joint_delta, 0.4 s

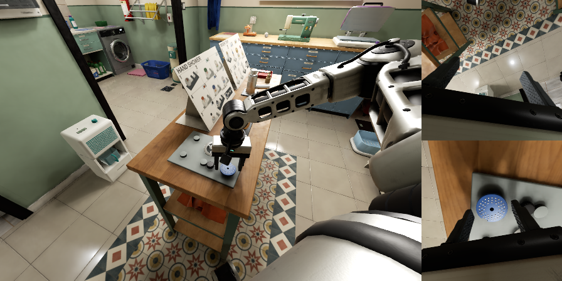R joints 103 56 -123 119 85 -67 92, 371 -236 36, 0 0 -100, 51 86 0, 68. L joints -10 122 28 121 125 -87 41, 323 292 277, 0 0 -100, 0 100 0, 110. Torso joints 376. Base. Head -27 43. Camera 114 -38 454, 65 -33 -68, -45 -89 0

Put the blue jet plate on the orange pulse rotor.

R493497498497494506502482 B500500500
